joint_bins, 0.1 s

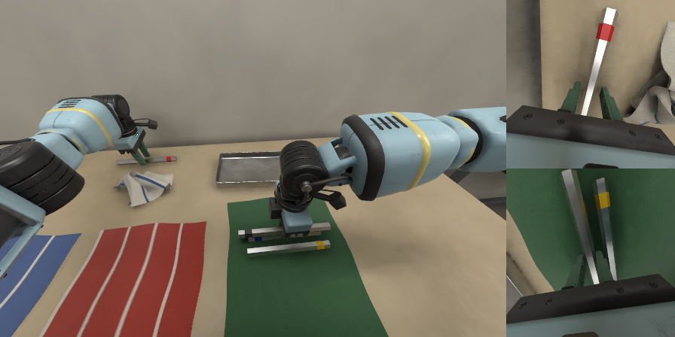R joints 133 27 -108 117 -84 74 172, 413 -79 887, 0 1 -100, -99 -10 0, 21. L joints 115 22 -80 16 81 -84 -91, 708 417 873, 9 1 -100, -99 -10 -9, 36. Torso joints 379. Base. Head 0 43. Camera 207 0 1286, 73 0 -68, 0 -100 0

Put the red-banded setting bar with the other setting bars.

128 128 128 128 128 128 128 0 128 126 128 123 128 129 125 83 128 128 128 128 128 128
